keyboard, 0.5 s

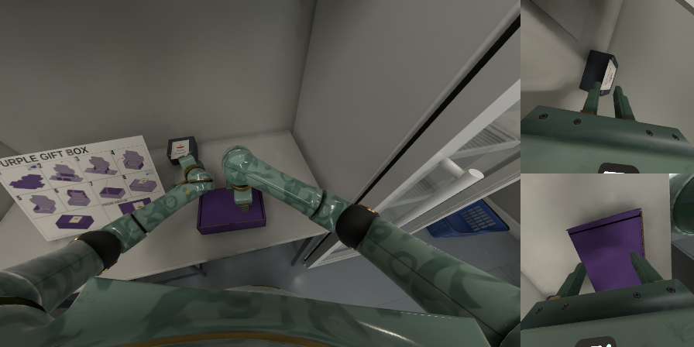R -53 507 303, -3 98 19, 10 19 -98, 80. L -311 528 480, -58 34 74, -17 -94 29, 24. Base. Head 5 52. Camera 1493, 0 78 62, 100 0 0

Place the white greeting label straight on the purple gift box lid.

L> a6 f2 w11 k2 j4
